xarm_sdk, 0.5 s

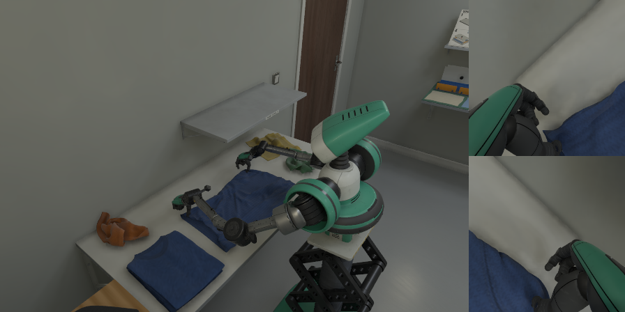R 705 -227 32, 9 1 -100, 99 13 9, 28, tips 15 17 124, 15 77 125, 6 44 74, -10 40 66, -21 39 60. L 702 257 31, 10 -2 -100, -99 14 -10, 28, tips 15 -17 125, 15 -76 125, 6 -43 74, -10 -40 66, -21 -39 59. Base. Camera -347 1074 1170, 55 -64 -53, -77 -64 -2
right.set_servo_cartesian([705.0, -227.0, 32.5, 174.6, 0.3, 97.5])
right.set_gripper_position(251)
right.move_thumb(15.1, 17.0, 124.0)
right.move_index(15.0, 76.8, 125.2)
right.move_middle(6.3, 43.9, 74.4)
right.move_ring(-9.9, 40.1, 65.7)
right.move_little(-21.0, 38.8, 59.8)
left.set_servo_cartesian([701.6, 256.8, 30.9, -174.3, -0.2, -97.9])
left.set_gripper_position(248)
left.move_thumb(14.6, -16.9, 124.7)
left.move_index(15.0, -76.5, 125.4)
left.move_middle(6.2, -43.3, 73.9)
left.move_ring(-9.6, -40.0, 65.7)
left.move_little(-21.0, -39.5, 59.2)
base.move(0.0, 0.0, 0.0)

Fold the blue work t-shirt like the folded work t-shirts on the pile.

right.set_servo_cartesian([705.2, -227.1, 15.0, 174.6, 0.5, 97.3])
right.set_gripper_position(253)
right.move_thumb(15.2, 16.8, 124.0)
right.move_index(15.0, 76.9, 125.2)
right.move_middle(6.3, 43.9, 74.5)
right.move_ring(-10.0, 40.1, 65.3)
right.move_little(-20.7, 38.8, 59.9)
left.set_servo_cartesian([700.6, 255.6, 13.9, -174.3, -0.2, -98.0])
left.move_thumb(14.8, -16.5, 124.7)
left.move_middle(6.2, -43.3, 74.0)
left.move_ring(-9.7, -40.1, 65.0)
left.move_little(-21.6, -39.1, 59.5)
base.move(0.1, 0.0, 0.0)
